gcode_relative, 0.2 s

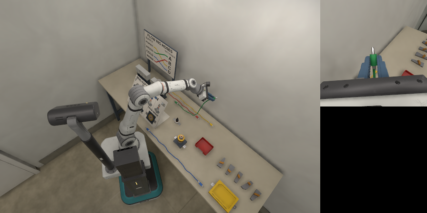R 133 -654 1245, -27 -77 -58, -94 33 0, 14. Base. Camera -489 -99 2195, 55 -15 -82, -25 -97 1

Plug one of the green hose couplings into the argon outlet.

G91 G1 X26.6 Y12.2 Z49.8 A-1.6 B1.0 C2.8 S0.0
